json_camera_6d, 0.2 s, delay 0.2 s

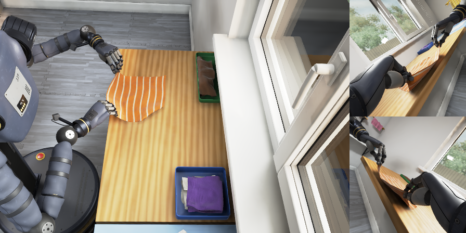R -265 -22 1284, 39 2 92, 50 -85 -19, 0, tips 16 48 124, 21 60 125, 3 50 126, -12 49 120, -28 52 109. L -267 -206 1419, 44 84 32, -55 -3 84, 0, tips 13 -54 121, 22 -46 124, 3 -51 127, -13 -47 122, -27 -49 109. Base. Camera 1846, 5 -59 -80
{"right": {"position": [-0.265, -0.022, 1.284], "rotation": [-0.776, -0.534, 0.337, 0.498, -0.845, -0.194], "gripper": 0.000, "thumb": [0.016, 0.048, 0.124], "index": [0.021, 0.060, 0.125], "middle": [0.003, 0.050, 0.126], "ring": [-0.012, 0.049, 0.120], "little": [-0.028, 0.052, 0.109]}, "left": {"position": [-0.267, -0.206, 1.419], "rotation": [-0.715, 0.537, -0.448, -0.547, -0.030, 0.837], "gripper": 0.000, "thumb": [0.013, -0.054, 0.121], "index": [0.022, -0.046, 0.124], "middle": [0.003, -0.051, 0.127], "ring": [-0.013, -0.047, 0.122], "little": [-0.027, -0.049, 0.109]}, "base": [0.000, 0.000, 0.000]}

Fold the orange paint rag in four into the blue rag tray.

{"right": {"position": [-0.222, -0.040, 1.231], "rotation": [-0.789, -0.519, 0.329, 0.501, -0.853, -0.145], "gripper": 0.000, "thumb": [0.017, 0.063, 0.117], "index": [0.020, 0.052, 0.122], "middle": [0.004, 0.044, 0.122], "ring": [-0.012, 0.049, 0.120], "little": [-0.028, 0.052, 0.109]}, "left": {"position": [-0.225, -0.224, 1.367], "rotation": [-0.733, 0.521, -0.437, -0.551, -0.078, 0.831], "gripper": 0.000, "thumb": [0.020, -0.083, 0.103], "index": [0.018, -0.027, 0.114], "middle": [0.006, -0.035, 0.118], "ring": [-0.013, -0.047, 0.122], "little": [-0.027, -0.049, 0.109]}, "base": [0.000, 0.000, 0.000]}
